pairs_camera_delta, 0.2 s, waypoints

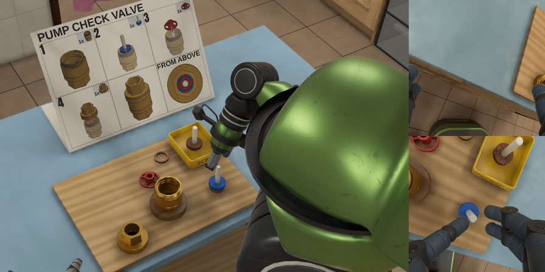R 31 44 1367, -15 44 89, 48 -75 45, 18, tips 0 -18 145, 12 17 146, -12 17 147. L -283 294 1134, -23 16 96, 61 -74 27, 126, tips 0 75 145, 12 -74 147, -12 -74 147. Camera 1128, 4 -70 -71

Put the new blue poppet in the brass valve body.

R: position x=-3 y=+7 z=+7 grip=+1 thumb thumb_x=+0 thumb_y=+0 thumb_z=+0 index index_x=+0 index_y=+0 index_z=+0 middle middle_x=+0 middle_y=+0 middle_z=+0 | L: position x=+0 y=+0 z=+0 rotation rx=+0.0 ry=+0.0 rz=+0.0
